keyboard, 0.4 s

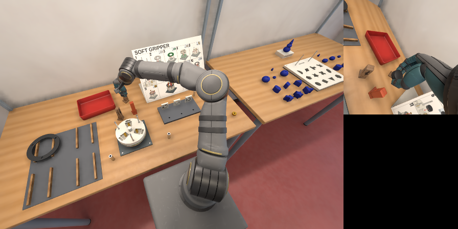R -245 514 513, -1 100 0, -76 0 65, 23, tips 13 21 104, 18 56 105, 3 56 105. Base. Camera 662, 0 80 59, 100 0 0

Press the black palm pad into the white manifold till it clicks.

> d2 r1 s1 x15 B -29 -61 0.0
